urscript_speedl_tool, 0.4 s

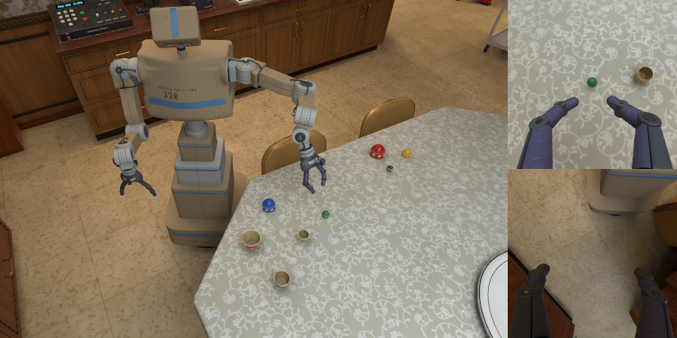R -542 1196 1020, 0 100 0, 100 0 -4, 126, tips 0 -74 146, 0 74 147. L 248 1057 932, 33 87 -37, -75 0 -66, 43, tips 0 30 146, 0 -29 147. Base. Camera 1191, -1 71 70, 100 1 0

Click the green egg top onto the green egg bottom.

speedl(in_tool([0.006, 0.001, -0.004, 0.00, -0.01, 0.00]), a=5) # right
rq_move(0) # right
set_thumb([0.000, 0.000, 0.000]) # right
set_index([0.000, 0.000, 0.000]) # right
speedl(in_tool([-0.002, -0.005, -0.004, 0.00, 0.00, 0.00]), a=5) # left
rq_move(169) # left
set_thumb([0.000, 0.000, 0.000]) # left
set_index([0.000, 0.000, 0.000]) # left
set_base([0.030, -0.005, 0.000])
